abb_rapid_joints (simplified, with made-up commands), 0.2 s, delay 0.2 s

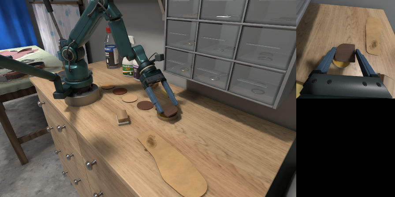R joints 9 34 130 -127 36 -18, 367 -140 51, 49 -54 -68, -74 -67 0, 66. Camera 318 -689 381, -3 88 -48, 100 3 -1
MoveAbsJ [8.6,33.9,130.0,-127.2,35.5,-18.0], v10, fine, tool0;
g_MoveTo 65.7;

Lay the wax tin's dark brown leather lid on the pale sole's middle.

MoveAbsJ [22.8,41.3,113.7,-113.9,30.6,-34.3], v400, fine, tool0;
g_MoveTo 55.7;
